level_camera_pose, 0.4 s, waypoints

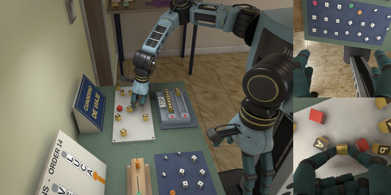R -48 610 734, -13 99 4, 25 0 97, 15, tips 19 -15 132, 19 16 132, -19 -19 81, -19 12 105. L 191 413 285, 0 100 0, -21 0 98, 112, tips 19 66 131, 19 -66 131, -19 -66 131, -19 66 131. Base. Camera 1504, -2 62 79, 100 3 0
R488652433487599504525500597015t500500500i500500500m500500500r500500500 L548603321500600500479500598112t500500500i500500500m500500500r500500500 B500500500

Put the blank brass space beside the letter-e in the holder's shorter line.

R494646434488599506542499591001t500505499i500491497m500498504r500508490
